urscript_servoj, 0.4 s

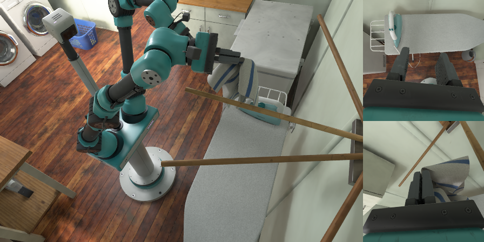R joints -28 38 21 158 -45 40, 721 -19 1631, 96 26 -9, 14 -75 -64, 2. L joints -19 -10 95 149 -52 9, 457 218 1416, 76 -6 -64, -14 -99 -8, 50. Camera 847 -464 2017, -34 46 -82, 88 46 -11
servoj([-0.4904, 0.6560, 0.3601, 2.7583, -0.7786, 0.6902]) # right
rq_move(249) # right
servoj([-0.3257, -0.1698, 1.6610, 2.6033, -0.9022, 0.1535]) # left
rq_move(120) # left

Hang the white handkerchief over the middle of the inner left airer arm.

servoj([-0.4349, 0.6790, 0.2918, 2.7646, -0.6886, 0.6676]) # right
rq_move(255) # right
servoj([-0.3231, -0.1696, 1.6627, 2.6047, -0.8997, 0.1522]) # left
